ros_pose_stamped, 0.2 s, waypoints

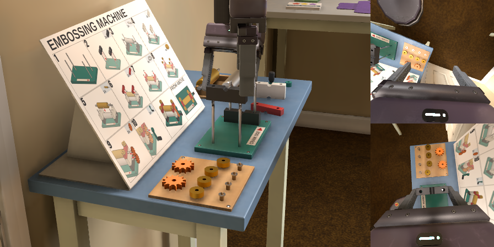R 455 171 135, 14 45 -88, 96 -30 0, 79. L 433 421 242, 0 0 -100, 0 100 0, 110. Base. Camera 470 1179 484, 6 -92 -39, -100 -6 -2
right_pose: {position: {x: 0.4552, y: 0.1707, z: 0.1346}, orientation: {x: -0.781, y: -0.576, z: -0.195, w: 0.142}}
right_gripper: {position: 0.0789}
left_pose: {position: {x: 0.4334, y: 0.4211, z: 0.2420}, orientation: {x: 0.000, y: -1.000, z: 0.001, w: 0.001}}
left_gripper: {position: 0.1100}
base: {forward: 0.0000, left: 0.0000, turn_left: 0.000}

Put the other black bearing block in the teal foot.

right_pose: {position: {x: 0.4562, y: 0.1693, z: 0.1280}, orientation: {x: -0.781, y: -0.575, z: -0.196, w: 0.146}}
right_gripper: {position: 0.0740}
left_pose: {position: {x: 0.4329, y: 0.4207, z: 0.2424}, orientation: {x: 0.000, y: -1.000, z: 0.001, w: 0.000}}
